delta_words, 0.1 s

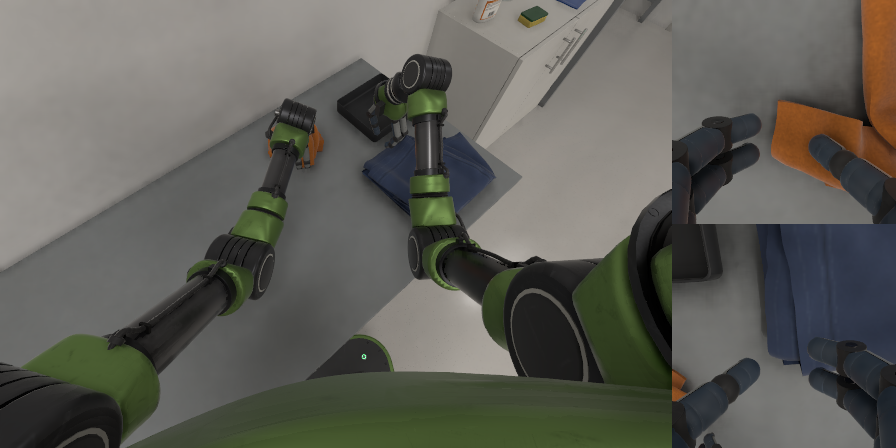R 128 650 583, 0 100 0, 68 0 -73, 32, tips 0 -25 145, 12 24 147, -12 24 146. L -100 743 585, -1 100 1, -15 -2 99, 33, tips 0 26 145, 12 -24 147, -12 -24 147. Base. Camera 792, 0 90 44, 100 0 0

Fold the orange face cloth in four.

R right 0 close 1t500500500i500500500m500500500 L down 19 away 2 tipaway 1 open 1t500500500i500499501m500500500 B500500500
